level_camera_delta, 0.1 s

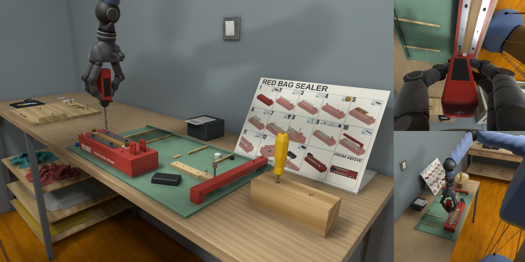R -325 180 1025, -17 98 12, -63 -1 -77, 35, tips 0 -29 176, 15 29 178, -15 29 177. Camera 406, 0 30 95, 100 0 0

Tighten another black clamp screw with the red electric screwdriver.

R500500500500500500485t500529489i500476492m500476491
